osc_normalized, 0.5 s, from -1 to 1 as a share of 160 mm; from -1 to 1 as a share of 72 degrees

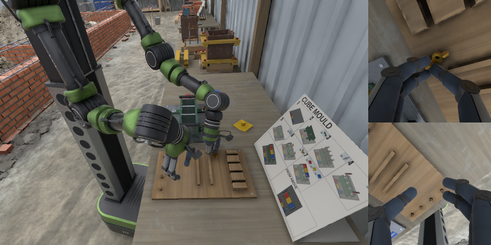R 493 -323 1013, 0 0 -100, -42 -91 0, 39, tips 0 -29 145, 12 28 147, -12 28 146. L 565 -97 887, 6 19 -98, -25 -95 -20, 0, tips 0 8 146, 12 -7 147, -12 -5 147. Base. Camera 637 -702 1500, -25 76 -60, 96 27 -6

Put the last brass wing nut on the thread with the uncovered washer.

[0.000, 0.000, 0.000, 0.000, 0.000, 0.000, 0.38, 0.000, 0.000, 0.000, 0.000, 0.000, 0.000, 0.000, 0.000, 0.000, 0.002, 0.002, 0.218, 0.000, 0.000, 0.000, 1.00, 0.000, -0.015, -0.002, 0.000, 0.019, -0.010, 0.000, 0.020, -0.004, 0.000, 0.000, 0.000]
